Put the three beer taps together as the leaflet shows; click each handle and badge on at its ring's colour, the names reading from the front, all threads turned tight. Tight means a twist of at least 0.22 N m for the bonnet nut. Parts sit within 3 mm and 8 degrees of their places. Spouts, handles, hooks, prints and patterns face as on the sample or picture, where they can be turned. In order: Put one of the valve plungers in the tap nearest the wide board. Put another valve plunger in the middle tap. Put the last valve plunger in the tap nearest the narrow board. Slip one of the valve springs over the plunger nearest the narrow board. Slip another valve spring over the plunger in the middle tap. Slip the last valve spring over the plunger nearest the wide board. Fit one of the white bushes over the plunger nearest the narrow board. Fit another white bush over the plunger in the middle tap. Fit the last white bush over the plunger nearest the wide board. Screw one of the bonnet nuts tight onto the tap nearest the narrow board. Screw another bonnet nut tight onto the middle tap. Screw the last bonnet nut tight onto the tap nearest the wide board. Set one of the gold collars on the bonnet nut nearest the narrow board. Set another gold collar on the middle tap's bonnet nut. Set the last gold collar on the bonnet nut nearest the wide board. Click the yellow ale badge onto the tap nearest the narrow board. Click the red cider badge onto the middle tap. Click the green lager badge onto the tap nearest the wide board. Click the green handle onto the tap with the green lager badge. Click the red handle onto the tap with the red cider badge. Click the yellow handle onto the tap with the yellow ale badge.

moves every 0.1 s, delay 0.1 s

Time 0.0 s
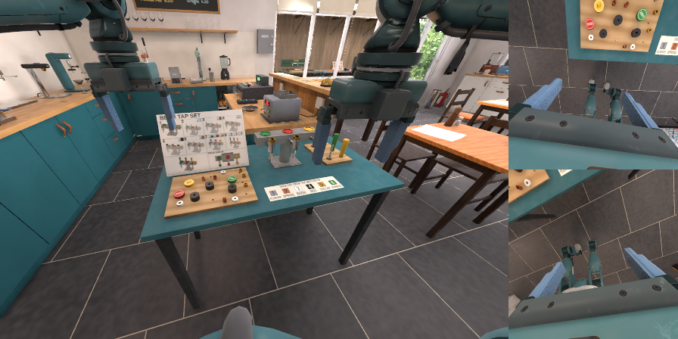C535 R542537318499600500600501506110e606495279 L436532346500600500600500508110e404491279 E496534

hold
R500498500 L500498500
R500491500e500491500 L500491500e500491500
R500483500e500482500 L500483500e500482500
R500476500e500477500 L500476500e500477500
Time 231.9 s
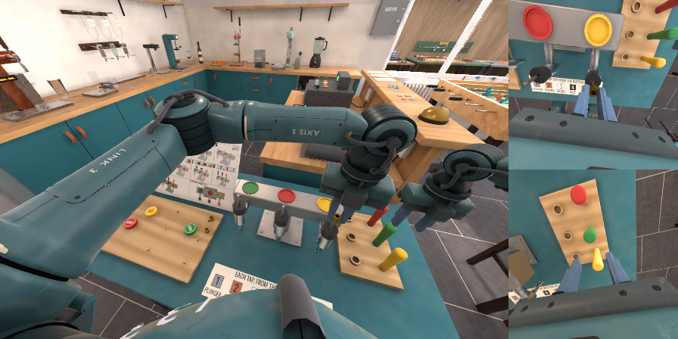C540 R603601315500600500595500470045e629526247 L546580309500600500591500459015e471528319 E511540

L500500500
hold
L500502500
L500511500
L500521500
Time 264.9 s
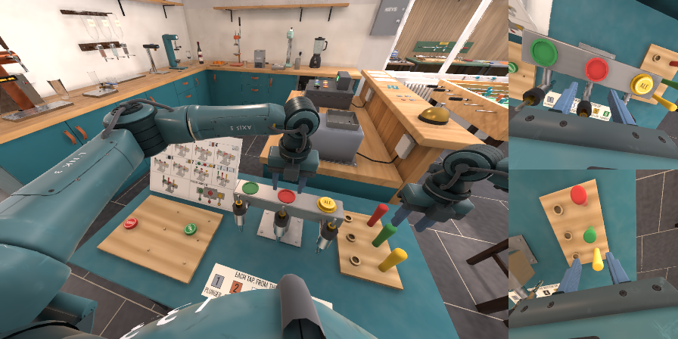C540 R603601315500600500595500470045e629526247 L519583335503599510598499480056e443534324 E511540

L447506502499497501500
L447507503499497501500
L446508503498497501500
L447508503498496501500
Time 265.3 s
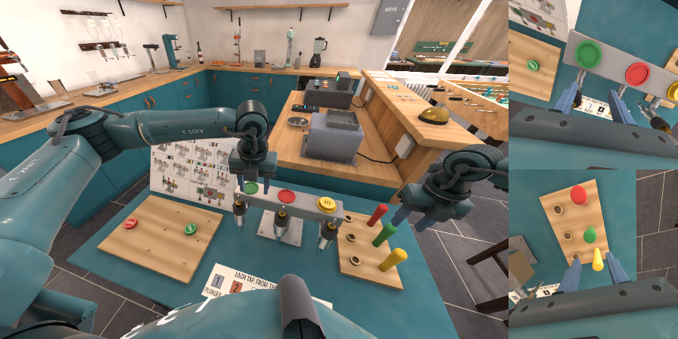C540 R603601315500600500595500470045e629526247 L493586336502600509599500485056e415536319 E511540

L447507503499496501500
L447506503499497500500
L448507503499497500500
L447507503498496501500
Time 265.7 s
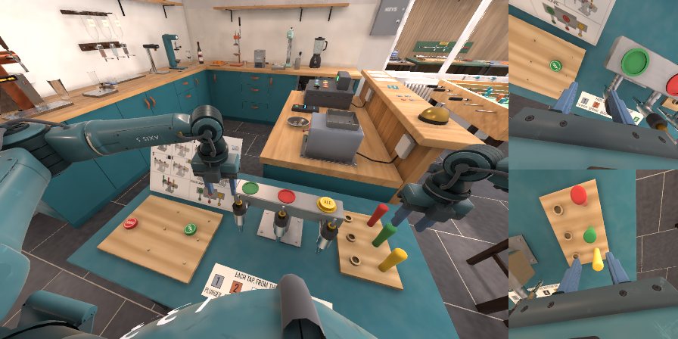C540 R603601315500600500595500470045e629526247 L473589337501600507599500490056e401538311 E511540

L447507503498496501500
L447507503499496500500
L447507503499497500500
L447506503499497501500
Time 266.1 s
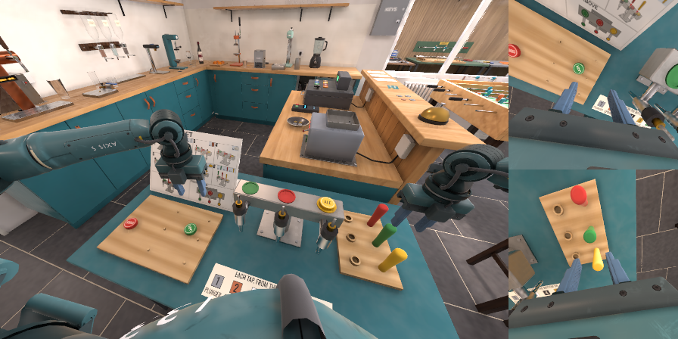C540 R603601315500600500595500470045e629526247 L450592338501600505600500495056e385539297 E511540

L447507503499496501500
L447508503499496500500
L447509504499497500500
L448511504499497501500
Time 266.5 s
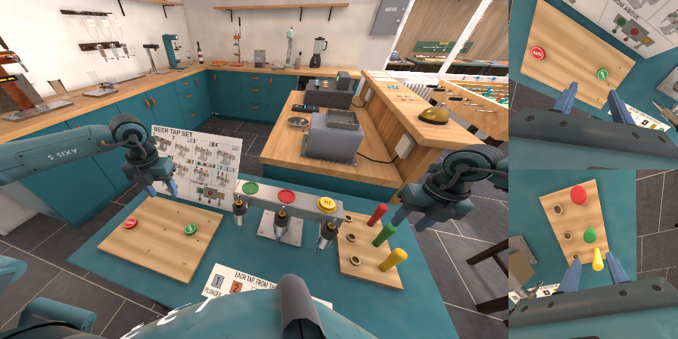C540 R603601315500600500595500470045e629526247 L427595339500600503600500500056e375539283 E511540

L448513503499497501500
L449516502499497500500
L451520503499497500500
L454525503
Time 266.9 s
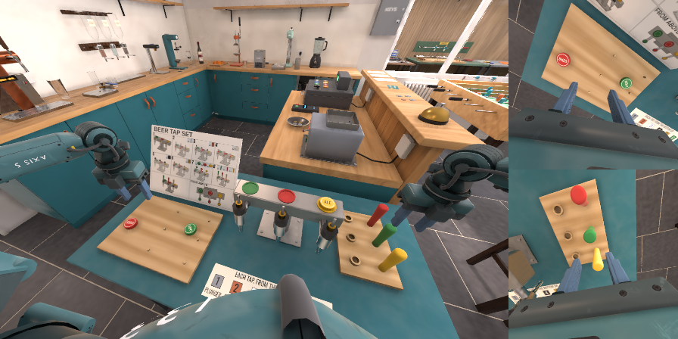C540 R603601315500600500595500470045e629526247 L402602341500600501600500505056e370539272 E511540

L457530503500498501500
L464538502500497501500
L473542501
L484539500499499500500
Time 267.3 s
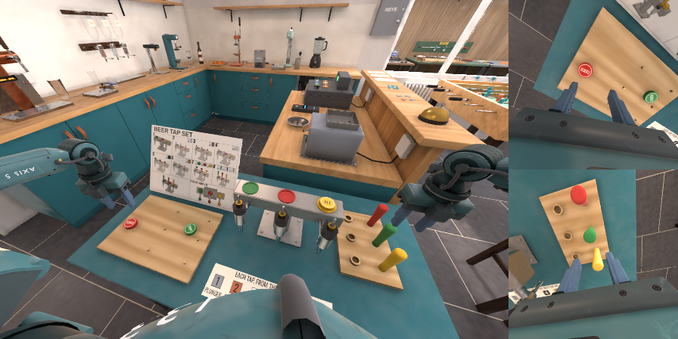C540 R603601315500600500595500470045e629526247 L385616342500600500600500509056e370540272 E511540

L493531500
L499517500500499500500
L500505500
hold
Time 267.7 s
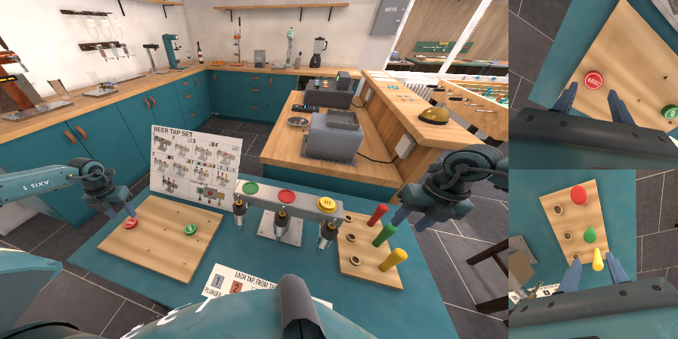C540 R603601315500600500595500470045e629526247 L382627342500600499600500510056e371542274 E511540

L500500500
L500501500
L500508500
L500515501e502500507
L501520501
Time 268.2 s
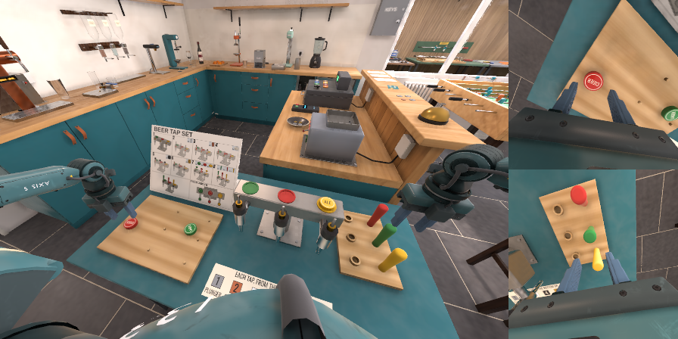C540 R603601315500600500595500470045e629526247 L382629342500600499600500510056e372543276 E511540

L500519501
L500518499
L500514500
L500508499
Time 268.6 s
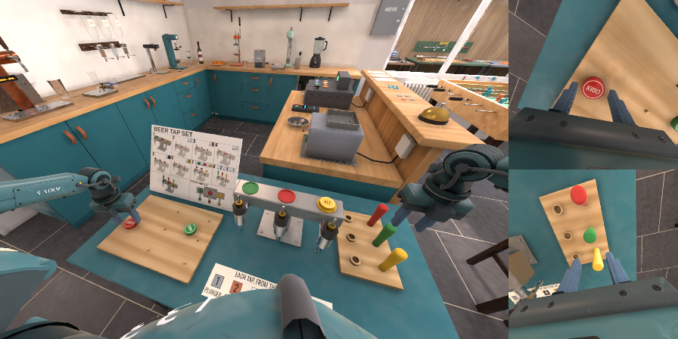C540 R603601315500600500595500470045e629526247 L382637342500600500600500510056e373544278 E511540

hold
hold
L500500500500500500460
L500500501500500500460
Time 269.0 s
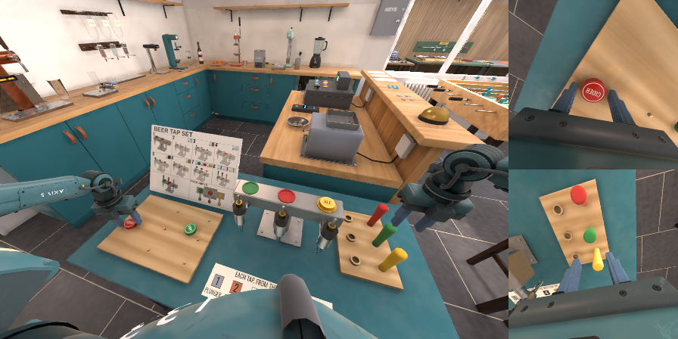C540 R603601315500600500595500470045e629526247 L382638342500600500600500510056e373544278 E511540

L500500500500500500460
L500500500500500500460
L500500500500500500490
L500500500500500500490
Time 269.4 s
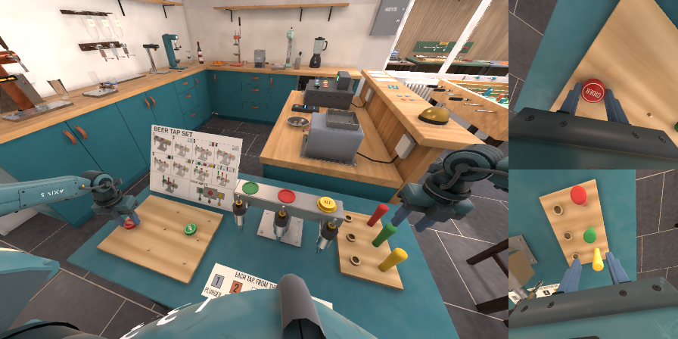C540 R603601315500600500595500470045e629526247 L382638342500600500600500510042e373544279 E511540

L500500500500500500490
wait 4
L501487500
L504474500
L514463500500496500500
L526460500500492500500
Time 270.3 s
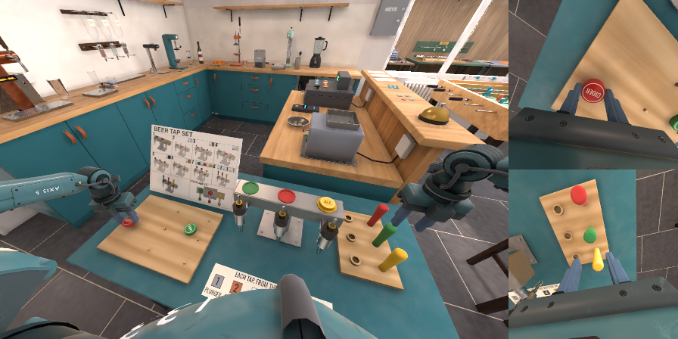C540 R603601315500600500595500470045e629526247 L383631342500600500599500510042e372542275 E511540

L538463500500485500500
L547471500500478500500
L552478500499473500500
L554482500499470500500
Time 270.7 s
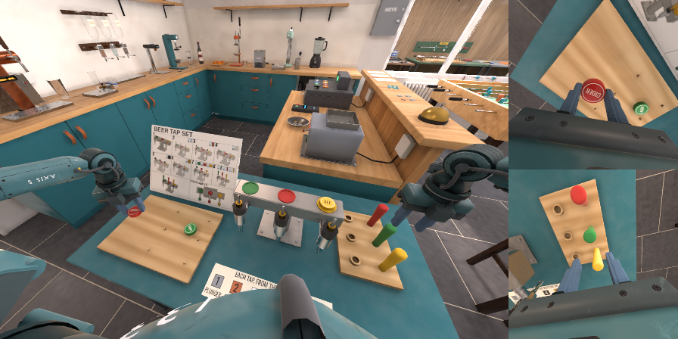C540 R603601315500600500595500470045e629526247 L400616342499600500593500536042e372541277 E511540

L554483500500467500500
L554483500500465500500
L554483499500462499500
L555483500500460499500e518500529
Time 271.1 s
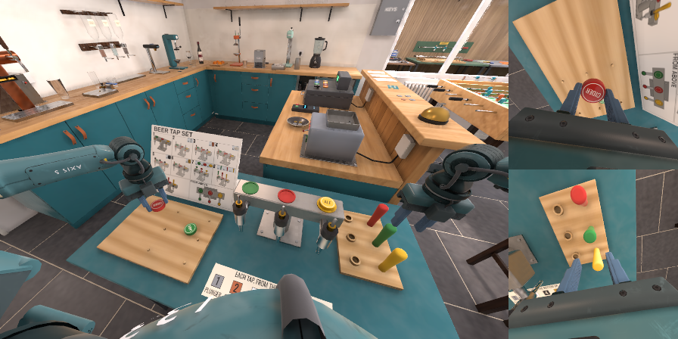C540 R603601315500600500595500470045e629526247 L424609342499600500566501575042e377542287 E511540

L554483500500459500500e521498531
L553484499500459500500e525499532
L554484499500458500500e527498532
L554483500500457500500
